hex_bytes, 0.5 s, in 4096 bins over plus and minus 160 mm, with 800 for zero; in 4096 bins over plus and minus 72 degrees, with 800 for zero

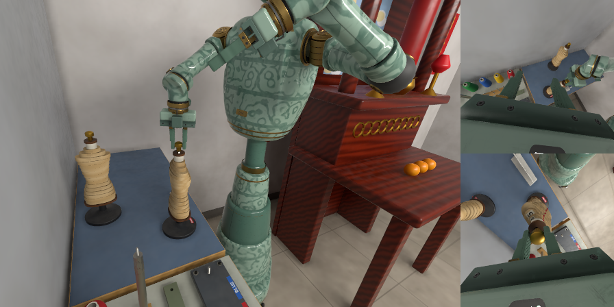R -151 323 741, 0 100 1, 100 0 8, 27. L -23 32 503, -76 64 5, 7 -1 100, 58. Base. Camera 1485, 3 42 91, 100 -8 0

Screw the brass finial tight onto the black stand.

7FF806800800804E0CCA380080080080080080078A800800800
